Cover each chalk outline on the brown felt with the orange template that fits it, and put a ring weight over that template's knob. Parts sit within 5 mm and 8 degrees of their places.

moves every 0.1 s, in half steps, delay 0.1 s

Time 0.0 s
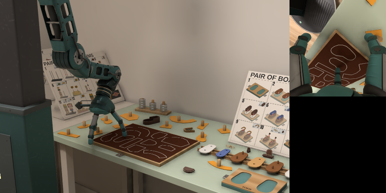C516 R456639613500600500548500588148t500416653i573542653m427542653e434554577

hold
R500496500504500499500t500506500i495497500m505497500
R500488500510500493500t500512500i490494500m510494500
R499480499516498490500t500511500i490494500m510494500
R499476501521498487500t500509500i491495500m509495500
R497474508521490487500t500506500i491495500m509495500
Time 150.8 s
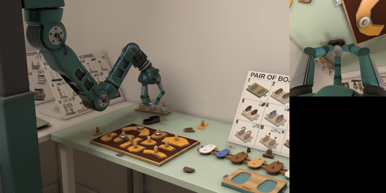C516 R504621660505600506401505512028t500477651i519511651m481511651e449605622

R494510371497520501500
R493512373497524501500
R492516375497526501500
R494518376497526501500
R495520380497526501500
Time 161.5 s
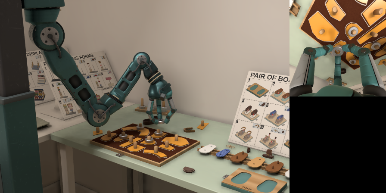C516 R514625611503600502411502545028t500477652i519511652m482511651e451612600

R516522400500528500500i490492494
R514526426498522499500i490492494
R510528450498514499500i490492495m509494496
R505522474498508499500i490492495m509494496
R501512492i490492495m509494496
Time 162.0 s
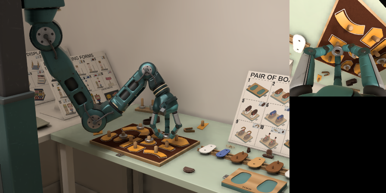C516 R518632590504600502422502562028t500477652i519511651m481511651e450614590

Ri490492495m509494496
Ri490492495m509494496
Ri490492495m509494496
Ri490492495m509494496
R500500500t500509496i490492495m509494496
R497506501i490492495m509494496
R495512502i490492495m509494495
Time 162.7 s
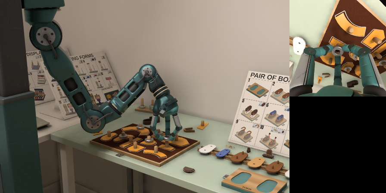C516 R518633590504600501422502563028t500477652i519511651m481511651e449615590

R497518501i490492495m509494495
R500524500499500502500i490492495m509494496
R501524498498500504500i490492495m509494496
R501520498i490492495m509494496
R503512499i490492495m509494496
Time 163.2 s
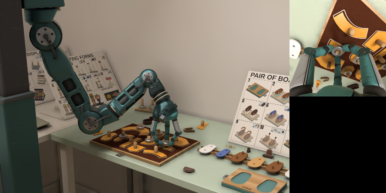C516 R517638590502600501422501563028t500477651i519511651m481511651e447616590

R500508500i490492495m509494496
Ri490492495m509494496
R500500500i490492495m509493496
Ri490492495m509493496
Ri490492495m509493496
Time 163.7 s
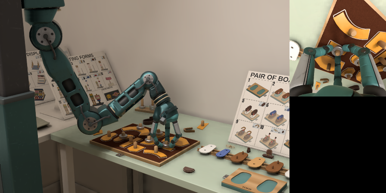C516 R517640590502600501422501563028t500477651i519511651m481511651e447616590

R500500500t500506497i492494496m507495496
Rt500502499i497498499m502498499
R500502500t500499500i501500500m499500500
R500500500t500499500i501501500m499501500
R500496500t500498500i501501500m498501500
R500484500t500498500i502501500m498501500
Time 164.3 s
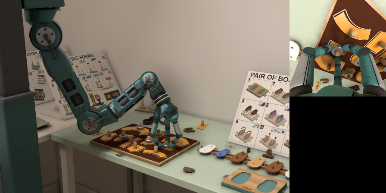C516 R517640590502600501422501563031t500475652i521512652m480512652e446616590

R499472502t500494500i505503500m494503500
R499460513500496500500t500494500i506504500m493504500
R498456530500492500500t500495501m494504501
R495458563502486501500t500497501i504502501
R490462594503480499500
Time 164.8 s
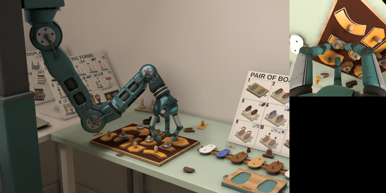C516 R517632592503600501420502561045t500469652i527515652m473515652e450614591

R490468615503474499500m499501500
R489472622503472499500
R490478626503472499500
R489482628505472498500
R491484629505472498500
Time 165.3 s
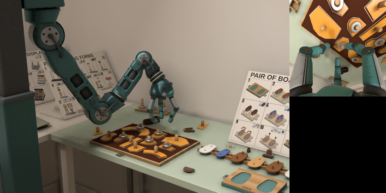C516 R515624621503600503409502542049t500467653i528516653m472516652e453611604

R491486629503474497500
R491488629503476497500
R489492628503478497500
R489492628503478497500
R489494628503480497500
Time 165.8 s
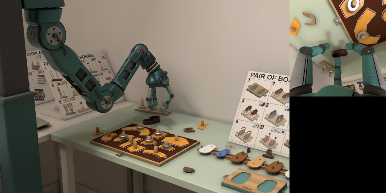C516 R512621655504600506402503520049t500467653i528516653m471517652e454604619

R489496628503482497500
R489498628503484497500
R492500627506486496500
R492504625506488496500
R492510612505490498500
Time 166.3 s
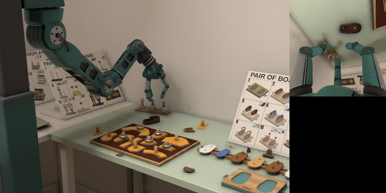C516 R509620689505599509400505504049t500467653i528516653m471517652e453592636

R492512595503492497500
R495518568503494497500
R498520545
R501518522503498499500
R501510507
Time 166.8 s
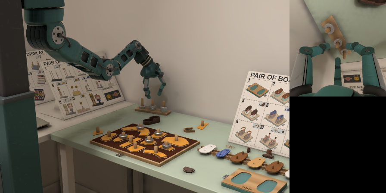C516 R507624711506599511400506498049t500467653i528516653m471517652e453579647

R502506501
hold
hold
hold
R501522498t500501500i498499500m501499500
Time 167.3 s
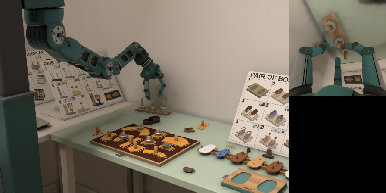C516 R507626712506599512400507497049t500467653i528516653m471517652e453578648

R501546498t500505498i494496498m505497498
R501556498t500502500i498499500m502499500
R500550500t500503499i497498499m503498499
R500538500t500505499i493496498m507496498
R500524500t500500501i501501501m500500501
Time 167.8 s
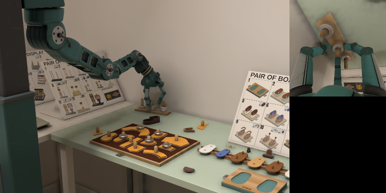C516 R507637712506599512400507497042t500471652i525514652m475515651e453580647

R500510500t500498501
R500504500
Ri502501500
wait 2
Rt500506500i495497500m505497500
R499500502t500511500i490494500m509495500
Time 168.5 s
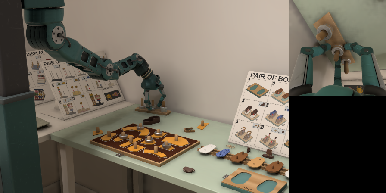C516 R507639712506599512400507497043t500470652i526515652m474515653e453580647

Rt500503499i497498499m504498499
Rt500506498i492495497m509495497
Rt500509496i489494494m512493494
Rt500510496i488493494m513492494
hold
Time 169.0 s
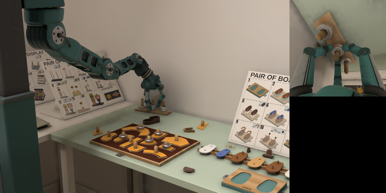C516 R507639712506599512400507497029t500477652i520511652m481511652e453579647

hold
R500492500
R500478500
R500458500
R501438498
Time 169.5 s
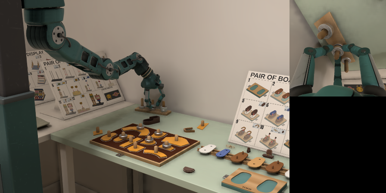C516 R507637712506599512400507497028t500477652i519511651m481511652e452579647

R499434491
R496444479500502500500
R488462451498504499500
R481474418497504501500
R475486389497506501500
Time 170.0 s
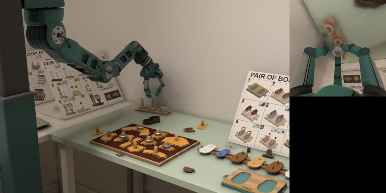C516 R506623707507599512400507498028t500477652i519511651m481511652e452584645

R473490375497508501500
R472496373497510501500
R471500370497512501500
R471504370497514503500i490493496m512492494
R472506371497514503500
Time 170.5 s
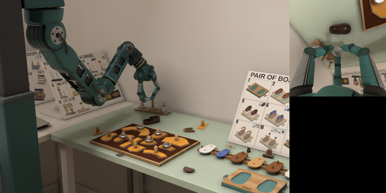C516 R499621676508599511400507506028t500477652i519511651m481511652e446603627

R472508371497516503500
R472510371497518501500
R471512370497522501500i490493495m511492494
R472514371497524501500i490493495m511492494
R473516373497526503500i490493495m511492494
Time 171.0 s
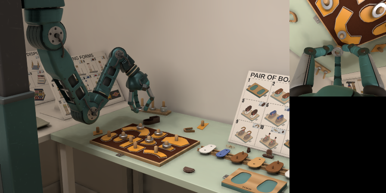C516 R492623643508599509402506521028t500477652i519511652m481511652e439615609

R473518373497530503500i490493495m511492494
R474522382497530501500i490493495m511492494
R477526395499528502500i490493495m511492494
R483528419499524502500i491493495m511492494
R489528445497518501500i491493495m511492494
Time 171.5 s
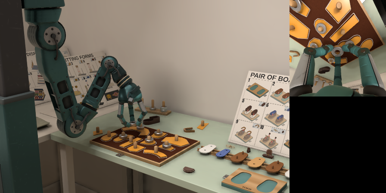C516 R485628612508599506410505544028t500477652i519511651m481511652e428621592

R494524469498512499500t500510496i492493496m511491494
R497518486i492493496m511491494
R500510496i492493496m511491494
Ri492493496m511491494
Ri492493496m511491494
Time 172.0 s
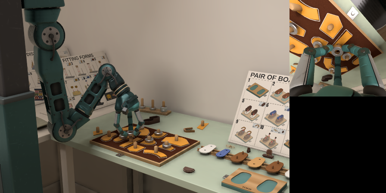C516 R483633603509600505415505552028t500477652i518511651m481511652e421622587

Ri492493496m511491494
Ri492493496m510491494
R501502503i493493496m510491494
R501508503i493493496m510490494
R501514503499500502500i493493496m510490494
R499520502498500504500i493493496m510490494
R500524500498500506500i493493496m510490494
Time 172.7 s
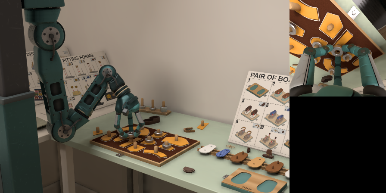C516 R484635604508600505415505552028t500477652i518511651m481511652e420622586

R503522499498500506500i493493496m510490494
R503516499497500503500i493493496m510490494
R503510499i493493496m510490494
R501506498499500502500i493493496m510490494
Ri493493496m510490494
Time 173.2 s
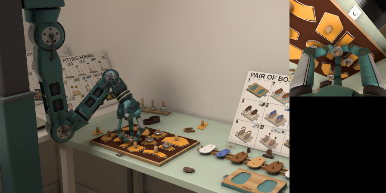C516 R484640604505600502415503552028t500477652i518511651m481511652e420622586

Ri493493496m510490494
Ri493493496m510490494
Ri493493496m510490494
Rt500505498i497496498m505495497
R500500500t500501500i499500500m501500500
Rt500499500i501500500m499500500
Rt500498500i501501500m499501500
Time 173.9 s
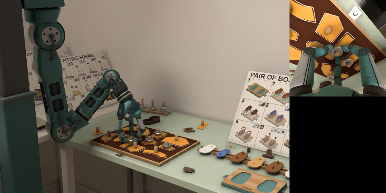C516 R484640603504600502415502552030t500476652i519511651m480512652e420622586

R500492500t500498500i502501500m498501500
R500478500t500498500i503502500m498501500
R501466507500498500500t500493500i507504500m493504500
R506456518500494500500i507504501
R515454541500486500500i506504501
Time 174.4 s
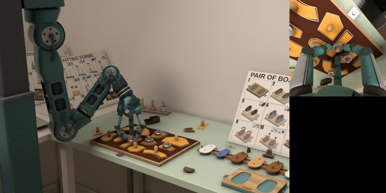C516 R484635604504600502414502551041t500470652i524514651m475514652e422622588

R528456573501478498500
R536462598503472499500
R541468613503472499500
R542474616503472497500
R543478618503474497500m499500500
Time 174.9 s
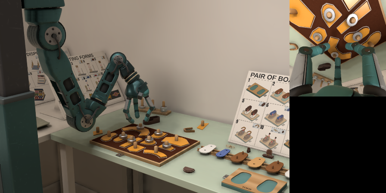C516 R492625627505600504405503532049t500467652i528516652m472516652e437618600

R543482618503478497500
R544486621503480497500
R544488621503482497500
R544490621503482497500
R544494621505484498500
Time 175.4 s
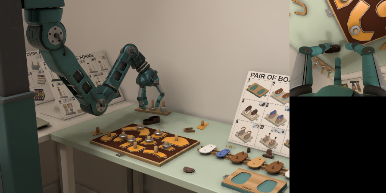C516 R503621658505600506401504513049t500467652i528516652m471517652e448608618

R546496622505486498500
R547498620506488496500
R546502617506490496500
R541508609505492498500
R536512598503492497500
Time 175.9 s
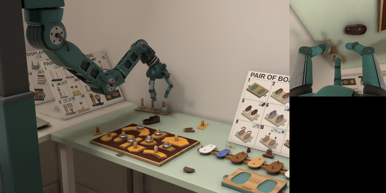C516 R515620689506599510400505502049t500467652i528516652m471517652e456592635

R529518575503494497500
R521522552
R513522530503500497500
R508516512
R504510502503500499500
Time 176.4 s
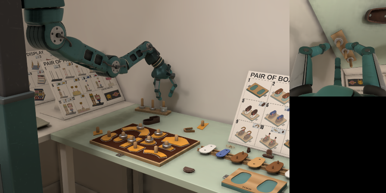C516 R520625705506599511400507498049t500467652i528516652m471517652e460576645

hold
R500500500
hold
hold
R500524500i499500500
R501546498t500503499i495497499m505497499
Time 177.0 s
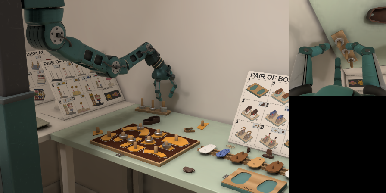C516 R520625705507599512400507498049t500467652i528516652m471517652e460576644

R501558498t500501500i498499500m501499500
R500552500t500502500i498499500m502499500
R500538500t500506499i493496498m506496498
R500522500t500500501i499499500m501500500
R500510500t500504499i495497498m506497498
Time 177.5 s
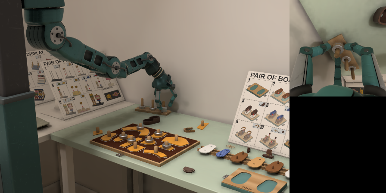C516 R520638705506599512400507498042t500470652i525514652m474515652e460577644

R500504500t500498501i504502501m497502501
hold
R500500500m496502502
hold
hold
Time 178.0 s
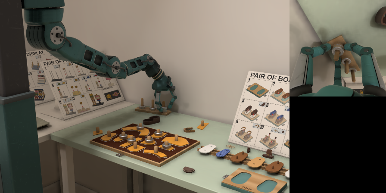C516 R520639705507599512400507498043t500470652i525515652m474515652e460577644

Rt500506500i496498500m504497500
Rt500511500i491495500m509495500
Rt500502499i497499499m503498499
Rt500505498i493496498m508496497
Rt500508496i489494495m511494495
R500500500t500506498i493496497m507496497
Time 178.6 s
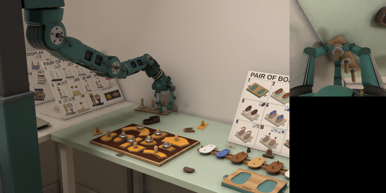C516 R520639705507599512400507498032t500476652i521512652m479512652e460577644

Rt500506498i493496497m508496497
Rt500506498i493496497m508495497
R500492500
R500480500
R500460500
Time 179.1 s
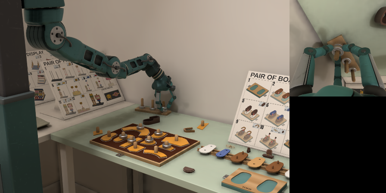C516 R520638705507599512400507498029t500477652i519511651m480511652e460577644

R500440500
R499434493t500507497i492495496m509495496
R494444482t500508497i490494496m510494495
R488462456t500509496i489494495m512493494
R479474426498502499500i489493495
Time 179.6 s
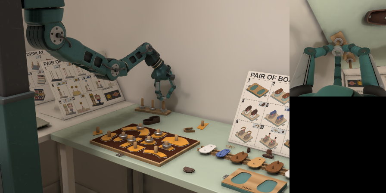C516 R520624702507599512400507498028t500477652i519511651m480511651e459579643

R472484397497504501500
R468490382497506501500
R466494377497508501500
R465500374496510500500
R465502374495510502500
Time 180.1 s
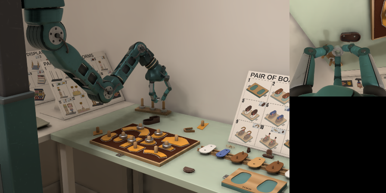C516 R512621674508599511400508503028t500478651i519511651m481511651e454598628

R465504374497512503500
R466504375497514501500
R465508374497516501500
R465510374498520504500
R466510375498522504500
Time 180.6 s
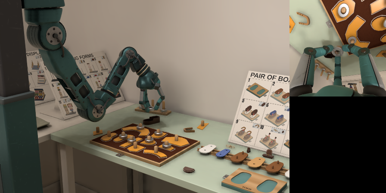C516 R503622642508599509401507514028t500478651i519511651m481511651e446611611

R466512375497524501500
R466514375497524501500
R468516376497528501500
R467518377498530504500
R469522389498530504500
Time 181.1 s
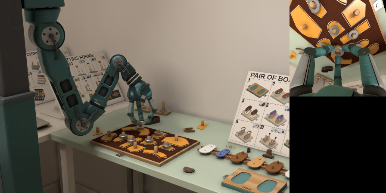C516 R494625610509599507407506536028t500478651i519511651m481511651e436619595

R474524402499528502500
R481526422498524499500
R486528446498518499500
R491524470497510501500
R497516488
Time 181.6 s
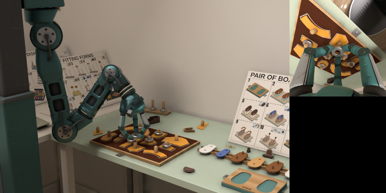C516 R488632589509599505416505554028t500478651i519511651m481511651e424622586

R501508498500502500500
R502504501
hold
hold
hold
R500504500
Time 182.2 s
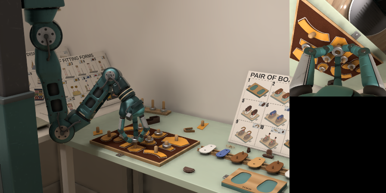C516 R488633588509600505417505555028t500478651i519511651m481511651e422622585

R500510500
R499518502499500502500
R499522502498500504500
R501522503496500505500
R504520502496500505500
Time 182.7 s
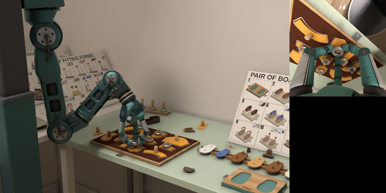C516 R488637588507600504417504555028t500478651i519511651m481511651e420622585

R504512502498500504500
R502506501
R500502500
hold
hold
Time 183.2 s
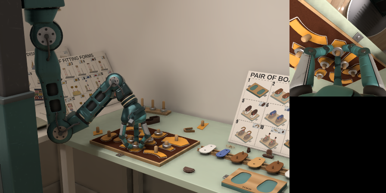C516 R489640589505600502417503555028t500478651i519511651m481511651e420622585

R500502500t500507497i491495496m509494496
Rt500502499i497498499m503498499
R500500500499500502500t500499500i501500500m499500500
R500496500t500499500i501501500m499501500
R500484500t500498500i502501500m499501500
R501470503t500498500i502501500m498501500
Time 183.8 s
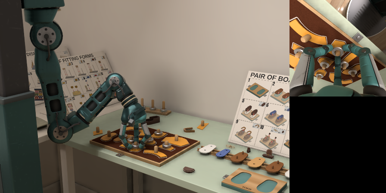C516 R489640589504600502417502555031t500476652i520512652m479512652e420622585

R499460517500492500500t500494500i505503500m495503500
R501456538500484500500t500493500i507504500m494504500
R504460573498470499500t500494501i506503501
R505466605497458501500m496502501
R506472624497450501500i502501501
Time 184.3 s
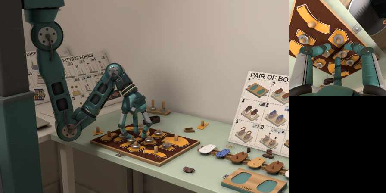C516 R489630597504600502411503545045t500469652i527515652m473515652e428621588

R506476633497450501500t500499500
R506480635499454502500
R506484635499456502500
R507486636500460500500
R507488636502462501500
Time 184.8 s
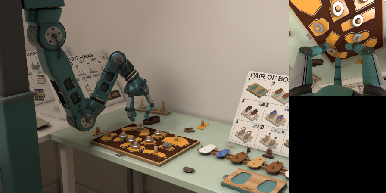C516 R490624630503600500400503504049t500467652i528516653m471516653e438617603

R507490636502466501500
R507492638501468503500
R507494638500470500500
R507496636500472500500
R507498638502474501500
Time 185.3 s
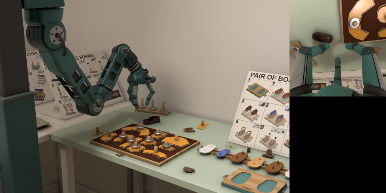C516 R492622666502600500403502474049t500467652i528516653m471516653e444608621

R508498638502478501500
R509502637502478501500
R509506632502480501500
R507510621502482501500
R507514605502486501500
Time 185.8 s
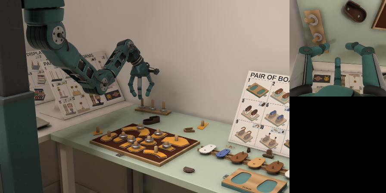C516 R493622701500600499411500454049t500467652i528516653m471516653e448591641

R506518579502490501500
R506522553503494499500
R503520528
R502514510
hold
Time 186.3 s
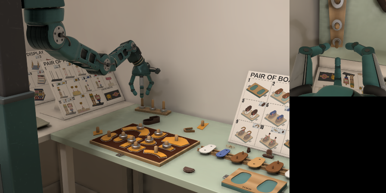C516 R494626719500600499415499447049t500467652i528516653m471516653e449575652

R502504496502500501500
hold
hold
R502524501t500503500i498499500m502499500
R502548501i496498499m504498499
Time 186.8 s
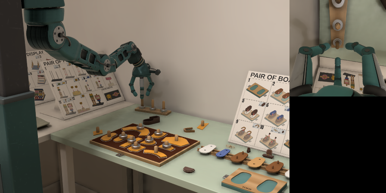C516 R494627719500600500415500447049t500467652i528516653m471516653e449576651

R503560499t500506498i492495497m509495497
R502554501t500501500i499499500m502499500
R500540500m499501501
R500524500
R500512500i502501501
